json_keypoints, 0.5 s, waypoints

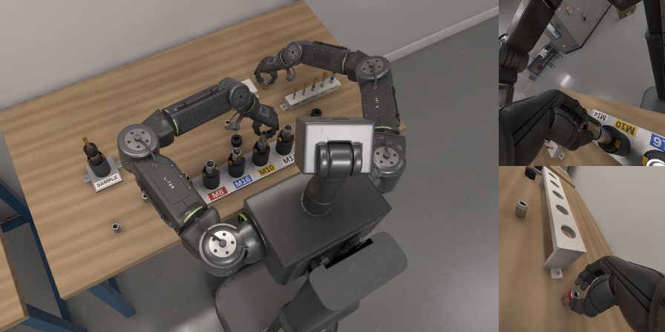R 640 -252 42, 0 0 -100, 71 71 0, 21, tips 13 22 104, 20 55 105, 5 55 105, -8 34 55, -18 33 50. L 383 -89 180, -1 0 -100, 50 87 0, 13, tips 13 -24 104, 20 -50 105, 5 -50 105, -9 -36 47, -18 -35 43. Base. Camera -158 322 1284, 38 -26 -89, -48 -88 5
{"right": {"points": [639.9, -251.6, 162.4, 625.2, -266.3, 42.5, 654.1, -237.4, 42.3], "thumb": [12.7, 21.8, 104.4], "index": [19.6, 55.4, 105.4], "middle": [5.3, 55.0, 105.5], "ring": [-8.2, 33.6, 55.3], "little": [-18.0, 32.7, 50.2]}, "left": {"points": [384.2, -89.3, 300.5, 391.6, -74.8, 180.4, 375.2, -103.3, 180.5], "thumb": [12.7, -24.2, 104.1], "index": [20.4, -49.6, 105.1], "middle": [4.8, -49.8, 105.1], "ring": [-8.7, -35.7, 46.9], "little": [-18.2, -35.0, 42.5]}, "base": [0.0, 0.0, 0.000]}

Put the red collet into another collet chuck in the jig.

{"right": {"points": [639.2, -251.5, 155.2, 626.5, -264.5, 35.2, 651.7, -239.2, 35.1], "thumb": [12.7, 20.8, 104.4], "index": [19.7, 45.0, 105.5], "middle": [5.4, 51.6, 105.7], "ring": [-9.0, 33.6, 55.4], "little": [-17.8, 32.8, 50.2]}, "left": {"points": [383.5, -89.3, 295.8, 387.7, -80.2, 175.8, 377.6, -97.8, 175.9], "thumb": [14.1, -35.8, 100.4], "index": [19.6, -44.5, 103.3], "middle": [4.9, -43.9, 102.4], "ring": [-8.9, -35.9, 46.7], "little": [-17.6, -34.2, 43.1]}, "base": [-0.2, 0.0, 0.000]}
